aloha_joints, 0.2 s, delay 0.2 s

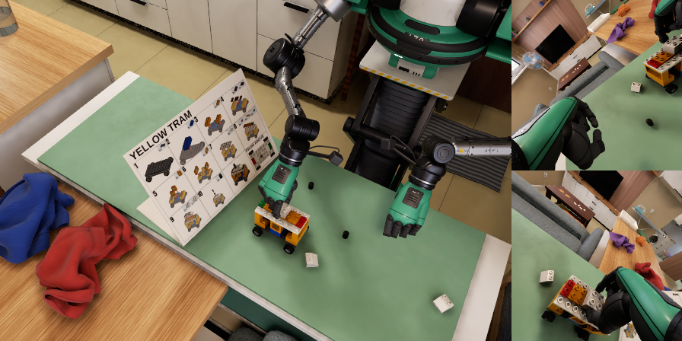R joints 44 23 -45 87 21 -75 42, 583 -108 126, -2 1 -100, 100 -3 -2, 15, tips 16 26 123, 16 66 124, 7 45 62, -10 43 55, -22 42 51. L joints 60 50 -74 112 34 -70 66, 499 147 143, 1 -1 -100, -100 -1 -1, 0, tips 18 -37 106, 18 -57 108, 7 -44 74, -9 -40 66, -21 -39 59. Torso joints 338. Base. Camera 1112 146 1017, -53 -33 -78, -53 85 0
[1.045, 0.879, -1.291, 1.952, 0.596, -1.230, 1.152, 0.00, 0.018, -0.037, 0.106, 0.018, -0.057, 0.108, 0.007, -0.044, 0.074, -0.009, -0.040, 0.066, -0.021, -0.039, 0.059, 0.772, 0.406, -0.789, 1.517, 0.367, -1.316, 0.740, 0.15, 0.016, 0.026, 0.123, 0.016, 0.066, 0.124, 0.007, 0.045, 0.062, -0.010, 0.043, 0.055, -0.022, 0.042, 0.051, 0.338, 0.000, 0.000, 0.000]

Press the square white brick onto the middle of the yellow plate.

[1.046, 0.880, -1.291, 1.953, 0.597, -1.231, 1.152, 0.00, 0.018, -0.037, 0.106, 0.018, -0.057, 0.108, 0.007, -0.043, 0.074, -0.009, -0.040, 0.065, -0.021, -0.039, 0.060, 0.780, 0.402, -0.786, 1.526, 0.371, -1.338, 0.737, 0.17, 0.016, 0.025, 0.123, 0.016, 0.067, 0.125, 0.007, 0.045, 0.062, -0.011, 0.043, 0.055, -0.022, 0.042, 0.051, 0.338, 0.000, 0.000, 0.000]
